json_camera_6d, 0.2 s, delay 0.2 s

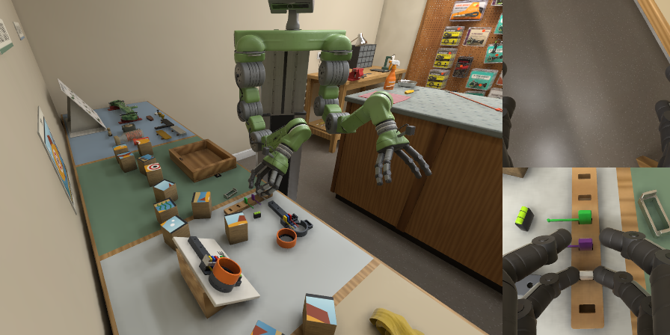R 25 78 873, -57 82 -1, -60 -40 70, 22, tips 18 -19 147, 18 19 147, -18 13 145, -18 -14 145. L 476 28 766, 19 95 -24, -96 14 -23, 126, tips 18 74 147, 18 -74 147, -18 -74 147, -18 74 147. Base. Camera 1430, 0 -87 -50
{"right": {"position": [0.025, 0.078, 0.873], "rotation": [-0.568, -0.403, -0.717, -0.596, -0.399, 0.697], "gripper": 0.022, "thumb": [0.018, -0.019, 0.147], "index": [0.018, 0.019, 0.147], "middle": [-0.018, 0.013, 0.145], "ring": [-0.018, -0.014, 0.145]}, "left": {"position": [0.476, 0.028, 0.766], "rotation": [0.186, -0.275, -0.943, -0.963, 0.138, -0.231], "gripper": 0.126, "thumb": [0.018, 0.074, 0.147], "index": [0.018, -0.074, 0.147], "middle": [-0.018, -0.074, 0.147], "ring": [-0.018, 0.074, 0.147]}, "base": [0.000, 0.000, 0.000]}

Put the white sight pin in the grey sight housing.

{"right": {"position": [0.025, 0.078, 0.873], "rotation": [-0.569, -0.403, -0.717, -0.596, -0.399, 0.697], "gripper": 0.022, "thumb": [0.018, -0.019, 0.147], "index": [0.018, 0.019, 0.147], "middle": [-0.018, -0.007, 0.136], "ring": [-0.018, 0.007, 0.135]}, "left": {"position": [0.476, 0.029, 0.765], "rotation": [0.186, -0.275, -0.943, -0.963, 0.138, -0.231], "gripper": 0.126, "thumb": [0.018, 0.074, 0.147], "index": [0.018, -0.074, 0.147], "middle": [-0.018, -0.074, 0.147], "ring": [-0.018, 0.074, 0.147]}, "base": [0.000, 0.000, 0.000]}
